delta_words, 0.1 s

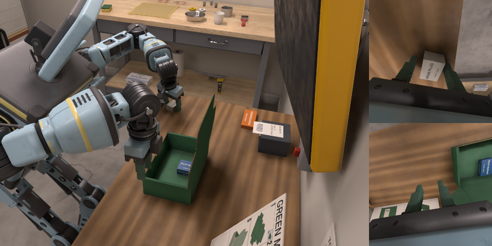R -88 576 567, -1 100 -1, 27 1 96, 32. L -31 785 1179, 12 98 18, -80 -1 60, 59. Base. Camera 803, 2 60 80, 100 -3 0

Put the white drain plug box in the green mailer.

R right 0 L right 0 cw 1 close 3 B500500500
